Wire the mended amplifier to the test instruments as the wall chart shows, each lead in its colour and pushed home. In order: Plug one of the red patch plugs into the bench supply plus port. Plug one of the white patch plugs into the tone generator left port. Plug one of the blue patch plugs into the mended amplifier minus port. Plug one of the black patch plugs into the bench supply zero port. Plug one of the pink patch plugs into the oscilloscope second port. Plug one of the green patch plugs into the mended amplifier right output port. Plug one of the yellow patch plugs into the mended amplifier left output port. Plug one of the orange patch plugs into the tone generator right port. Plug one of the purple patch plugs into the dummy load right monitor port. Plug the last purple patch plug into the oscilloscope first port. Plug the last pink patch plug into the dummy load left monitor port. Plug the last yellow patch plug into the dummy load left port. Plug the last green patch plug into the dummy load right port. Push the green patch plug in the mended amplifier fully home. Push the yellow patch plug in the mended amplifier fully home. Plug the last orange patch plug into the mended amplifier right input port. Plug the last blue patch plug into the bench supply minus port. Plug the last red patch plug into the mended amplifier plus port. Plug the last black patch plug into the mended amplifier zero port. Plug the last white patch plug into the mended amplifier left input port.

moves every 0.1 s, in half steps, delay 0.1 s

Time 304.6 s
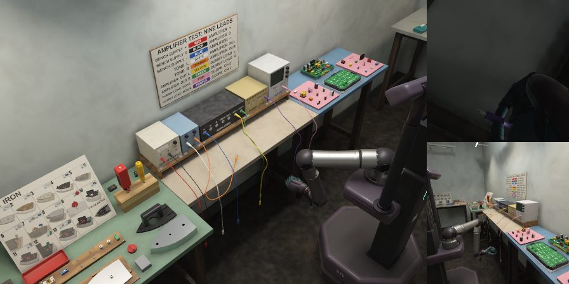C541 R591916645497509600400497497000t518535605i519555608m507543567r490540559l479539554e594825589

hold
hold
Rm500501498r500501498l500501499
R500500500
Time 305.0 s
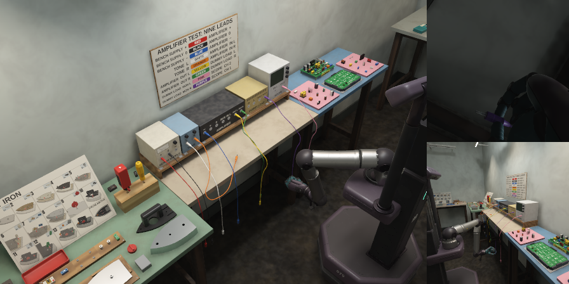C541 R591916645497509600400497497000t517535605i520555608m507544564r490541558l479540552e594825589

hold
Rm500501499r499502499l500501499
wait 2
R517488490499506506500t501506498
R531476478500512512500t501505498i500493496e496490486
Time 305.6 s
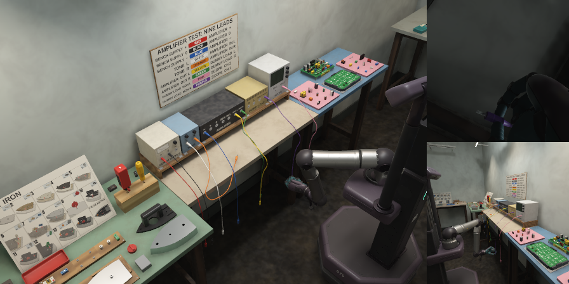C541 R591916645497509600400497497000t517535605i520555608m507545562r490543556l478542551e594825589

R541460471498520518500e495478476
R541446471497526523500e495464478
R533430476495530527500
R530418480492534529500t501505498e499420478
